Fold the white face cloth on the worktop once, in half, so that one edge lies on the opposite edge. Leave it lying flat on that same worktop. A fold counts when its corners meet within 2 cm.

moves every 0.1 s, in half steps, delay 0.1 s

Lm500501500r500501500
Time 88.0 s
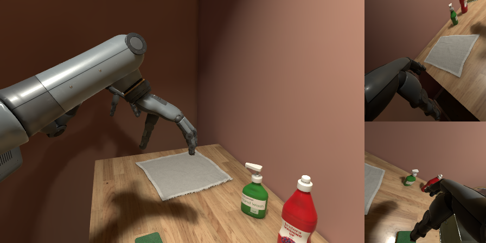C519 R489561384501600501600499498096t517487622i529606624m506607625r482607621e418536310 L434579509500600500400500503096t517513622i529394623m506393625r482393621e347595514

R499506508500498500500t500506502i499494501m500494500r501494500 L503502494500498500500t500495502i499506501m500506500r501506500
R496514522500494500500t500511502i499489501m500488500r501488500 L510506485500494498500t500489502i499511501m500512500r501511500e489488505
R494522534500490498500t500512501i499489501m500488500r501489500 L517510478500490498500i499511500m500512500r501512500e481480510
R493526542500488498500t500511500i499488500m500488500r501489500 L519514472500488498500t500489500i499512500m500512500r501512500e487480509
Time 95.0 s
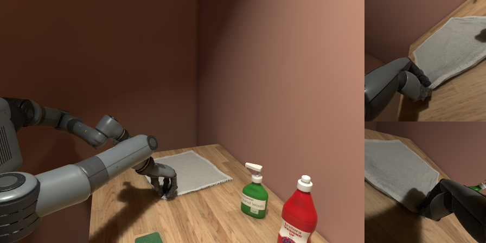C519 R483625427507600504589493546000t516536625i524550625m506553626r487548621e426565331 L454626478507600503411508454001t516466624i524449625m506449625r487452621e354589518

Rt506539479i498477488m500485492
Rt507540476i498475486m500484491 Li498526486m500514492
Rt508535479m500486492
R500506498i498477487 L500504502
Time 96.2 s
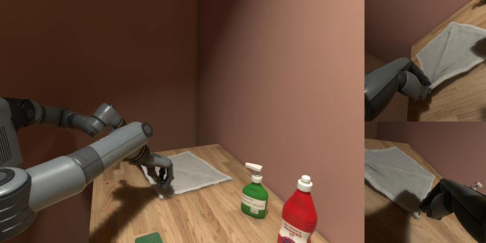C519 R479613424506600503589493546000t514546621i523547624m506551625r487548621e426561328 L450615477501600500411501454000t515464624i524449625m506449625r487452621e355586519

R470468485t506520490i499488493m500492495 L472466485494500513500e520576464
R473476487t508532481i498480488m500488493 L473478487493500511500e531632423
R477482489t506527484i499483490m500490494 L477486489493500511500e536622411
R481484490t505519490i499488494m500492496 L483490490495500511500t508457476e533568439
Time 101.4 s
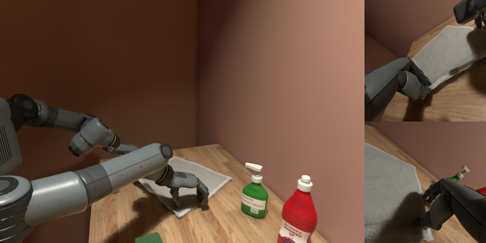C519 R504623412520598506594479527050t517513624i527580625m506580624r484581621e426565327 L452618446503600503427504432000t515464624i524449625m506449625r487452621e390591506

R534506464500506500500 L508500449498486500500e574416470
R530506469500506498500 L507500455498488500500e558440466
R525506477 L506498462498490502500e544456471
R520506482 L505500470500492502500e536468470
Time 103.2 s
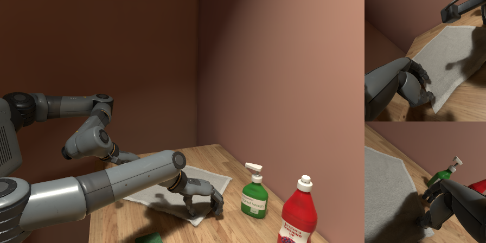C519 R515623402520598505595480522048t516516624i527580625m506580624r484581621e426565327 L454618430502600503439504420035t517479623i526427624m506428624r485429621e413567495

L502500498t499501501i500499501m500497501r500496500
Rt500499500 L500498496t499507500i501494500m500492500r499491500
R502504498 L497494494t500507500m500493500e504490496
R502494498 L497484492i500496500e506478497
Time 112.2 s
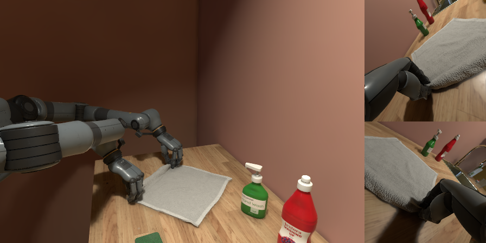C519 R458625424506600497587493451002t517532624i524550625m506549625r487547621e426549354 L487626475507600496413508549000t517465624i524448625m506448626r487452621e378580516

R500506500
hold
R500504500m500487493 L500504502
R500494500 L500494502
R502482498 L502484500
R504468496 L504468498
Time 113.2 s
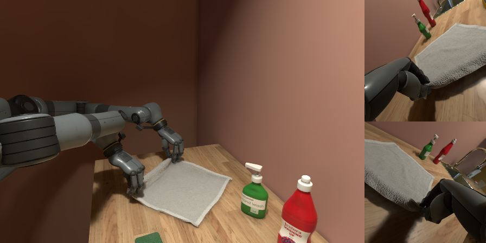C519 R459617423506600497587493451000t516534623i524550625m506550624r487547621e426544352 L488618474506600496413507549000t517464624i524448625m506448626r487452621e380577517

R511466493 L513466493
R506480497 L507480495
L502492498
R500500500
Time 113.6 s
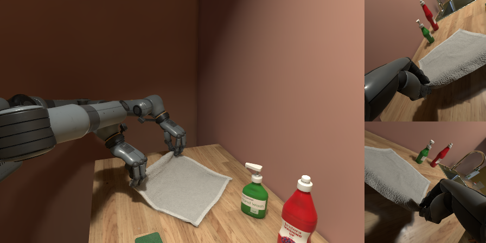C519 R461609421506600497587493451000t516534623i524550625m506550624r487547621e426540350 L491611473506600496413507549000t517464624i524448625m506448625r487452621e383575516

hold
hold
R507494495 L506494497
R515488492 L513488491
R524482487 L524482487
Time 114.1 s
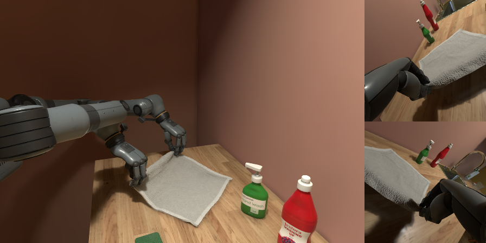C519 R462609421506600496587493452000t516534623i524550625m506550624r487547621e426540350 L491610473506600496413507549000t517464624i524448625m506448625r487452621e384575515

R532480481 L532480481
R547480475 L547478473
R560484468500502500500 L560480466
R575496460e505514476 L575492460500502500500
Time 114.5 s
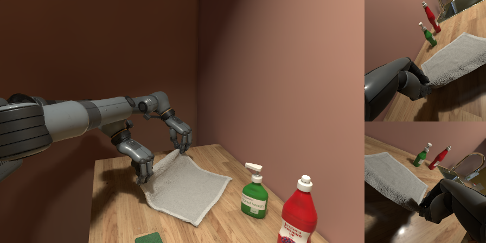C519 R469605418506600497587493452000t516534623i524550625m506550624r487547621e426538347 L498606469506600496413507549000t517464624i524448625m506448625r487452621e392576511

R583510457e504518478 L583508457
R584528455e504520484 L584528455
R577540458e505526492 L579540459
R564546465e505532494 L566548465500502498500
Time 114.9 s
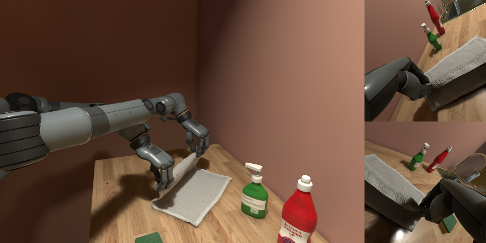C519 R486607409506600496587493451000t516534623i524550625m506550624r487547621e427541343 L515607460505600496413507550000t517464624i524448625m506448625r487452621e408577498

R551548474500502498500e504534502 L553550472
R538544480 L541546478
R528536485 L530538483
R519526490 L521526490
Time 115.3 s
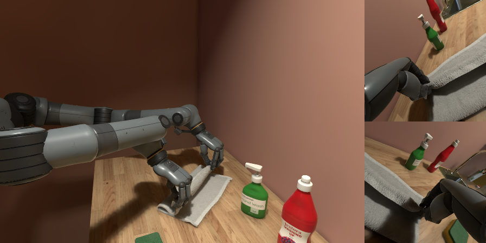C519 R498616402506600496586493450000t516534623i524550625m506550624r487547621e427548343 L528617454506600496414507550000t517464624i524448625m506448625r487452621e417578484

R513518493t507541479i498475487 L513520493t506458477i498528486
R506510497500500500500t505531486i499484492m500494496r500505500 L506510497500500500500t504469485i499518491m500507495r500495501
R502504498t502509496i500504500m500508499r499511500 Lt501491496i500498499m500494498r499485501
Rt501493500i502516500m500516501r498518500 Lt500508499i501492498m500488498r498483500
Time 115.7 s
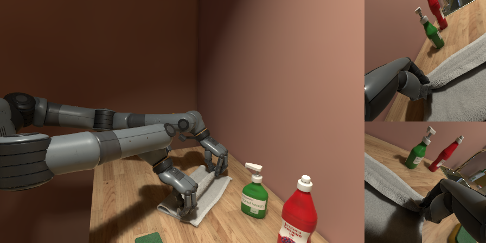C519 R501621401506600496586493450000t516534624i524551625m506550625r487548621e428551344 L531622452506600496414507550000t517464624i524448626m506448625r487451621e420578479

Rt501490500i501515499m500515500r499515500 Lt500512500i502483500m500485500r499489499
Rt501487501i501515498m500512500 Lt500514501i501485499m500488501r499492499
Rt500494501i501506500m500505500r500504500 Lt500507501i501492500m500495501
Rt500499500m500501500 Lt500501500i500499500r500497500
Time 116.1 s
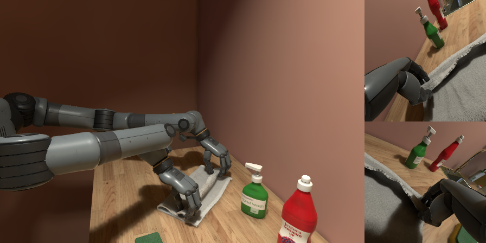C519 R501621401506600496586493450024t517527623i525567624m506567624r486566621e428551344 L531621452506600496414507550025t517474623i525432625m506432625r486435621e420578479

Rt500501500i500499501 Li500502500m500501500
Rm500499500 L502500498
R502500498i500499500 Li500501500
R506500497500500498500 L506498497500500498500
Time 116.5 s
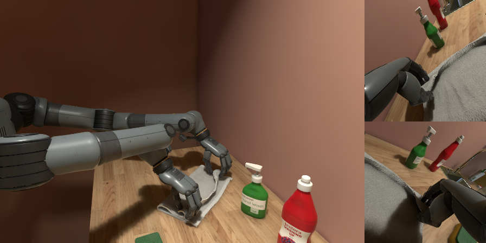C519 R501621401506600496586493450027t517525623i526569625m506569624r486568621e428551344 L531622452506600496414507550027t517475623i525432624m506432625r486432621e420578479

R509498495498500496500 L509498495498500496500
R513498493497500494500 L513498493497500494500
R517496492495500493500 L515498492495500493500
R519496490495500493500 L519498488495500491500
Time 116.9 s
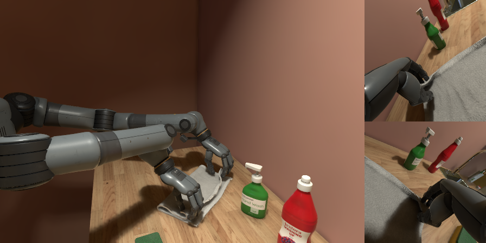C519 R503621400509599495586490450027t517525623i525568625m506568624r486568621e428551344 L533621451509600495414510550026t517475623i525432625m506432625r486432621e421577477

R524496487495500491500 L524496487495500491500
R526496487495500489500 L526494485495500491500
R526492487493500489500t500498500i500502500m500503500r500503500 L526492485493500489500t500502500i500498500m500498500r500497500
R524484487493500489500 L524484487495500489500
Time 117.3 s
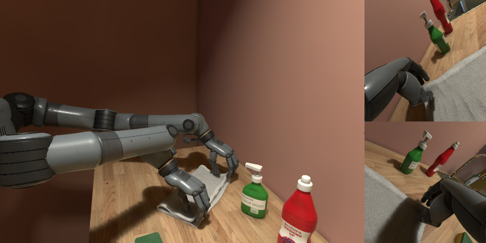C519 R508620397515599491585483450027t517525623i525568625m506568624r486568621e427551346 L538620449515599491415517550026t517475623i525432625m506432625r486432621e423576472

R521474490495500491500t500497500i500503500r500503500 L521474490495500491500t500503500i500497500m500497500r500497500
R515456492t500493500i501507500m500507500r499507500 L515458492t500507500i501493500m500493500r499493500
R504442496500500498500t500488500i501512500m500512500r499512500 L504444496t500512500i501488500m500488500r499488500
R487430505502500502500t500486500i501513500m500514500r499513500 L489430507502500502500t500514500i501486500m500486500r499487500
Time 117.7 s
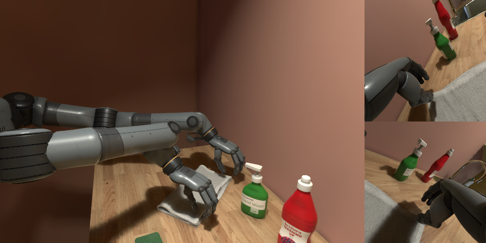C519 R513614395520597488584476451035t517521623i526573625m506573624r485573621e427549347 L543615446520597488416524549035t517479623i526428625m506427625r485427621e425573468

R472426515503500506500i501509500m500509500r499509500 L472424517505500507500r499491500
R457430523507500511500 L455428525507500511500e481484558
R445442528508500515500 L445440528509500513500i500499500e477484562
R445460528507500513500 L445460528507500513500e473490557
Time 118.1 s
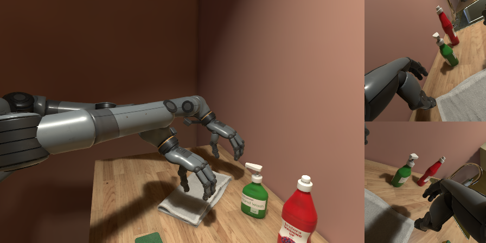C519 R508599397517598491585481450061t517508623i527585625m506586625r484586621e426540343 L538600449516598491415519550061t517492623i527414625m506414625r484414621e423570477

R451476525505500511500 L451476525505500511500
R470490515 L470490515
R491496505
L500502500
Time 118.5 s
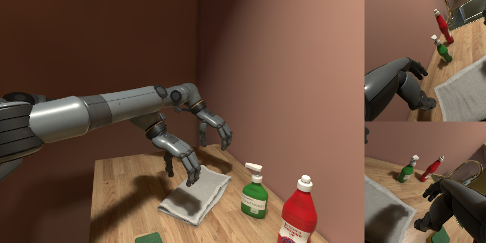C519 R498593403509599494586489450062t517508623i527586625m506586625r484586621e426536342 L528594454510599495414511550062t517493623i527414625m506414625r484414621e418569487

hold
hold
hold
hold
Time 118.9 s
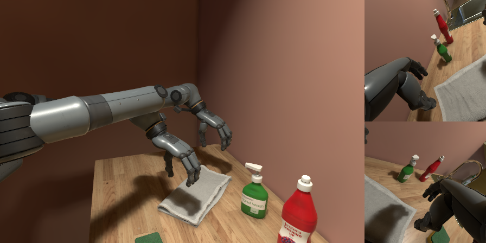C519 R498593402509599494586489450062t517508623i527586625m506586625r484586621e426536342 L528594454509599495414511550062t517493623i527414625m506414625r484414621e418569487

hold
hold
L498498500
hold
hold
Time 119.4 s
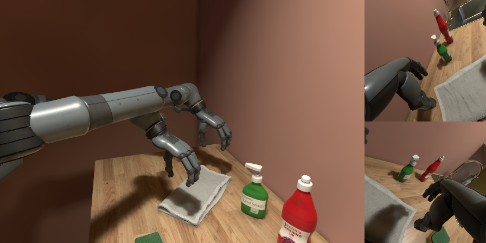C519 R498593402509599494586489450062t517508623i527586625m506586625r484586621e426536342 L528594454509599495414511550062t517493623i527414625m506414625r484414621e418569487

hold
hold
hold
L500500500
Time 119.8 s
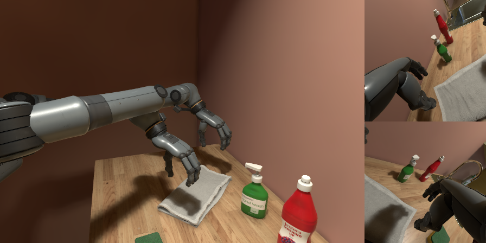C519 R498593403509599494586489450062t517508623i527586625m506586625r484586621e426536342 L527594454509599495414511550062t517493623i527414625m506414625r484414621e418569487

hold
hold
hold
hold
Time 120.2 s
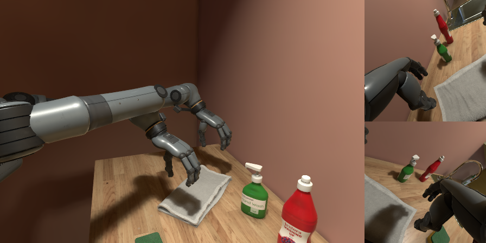C519 R498593403509599494586489450062t517508623i527586625m506586625r484586621e426536342 L527594454509599495414511550062t517493623i527414625m506414625r484414621e418569487

done
